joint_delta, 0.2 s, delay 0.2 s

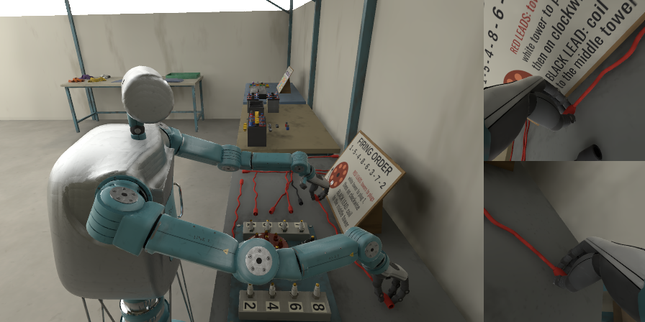R joints 72 12 -43 37 29 -55 15, 731 -232 24, 0 -9 -100, 100 3 0, 13, tips 15 31 124, 21 59 126, 4 59 125. L joints 68 17 -43 45 20 -60 18, 718 294 25, -1 25 -97, -100 -2 0, 12, tips 16 -32 124, 20 -60 126, 4 -60 125. Torso joints 270. Base. Camera 285 -763 699, 9 91 -41, 99 -11 -2

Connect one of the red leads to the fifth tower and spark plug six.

R529544589591630397447488t502523492i499486495m500492497 L524547592612634398457488t501486495i500511497m500505498 B500500500
